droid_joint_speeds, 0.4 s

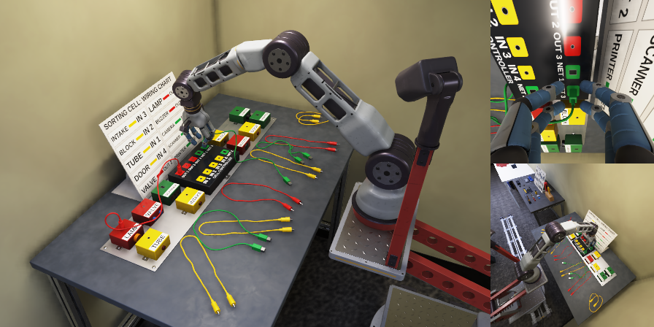R joints 1 46 75 -14 60 6, 974 -59 88, -1 -21 -98, 100 0 -1, 23, tips 18 -19 146, 18 20 147, -18 20 147, -18 -20 146. Torso joints 345. Base. Camera 270 1028 930, 35 -72 -60, -91 -42 -2

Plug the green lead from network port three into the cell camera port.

[0.10, -0.25, 0.09, 0.31, 0.24, -0.45, 0.82, 0.000, 0.000, 0.000, 0.000, 0.000, 0.000, 0.000, 0.000, 0.000, 0.000, 0.000, 0.000, 0.000, 0.000, 0.000, 0.000]
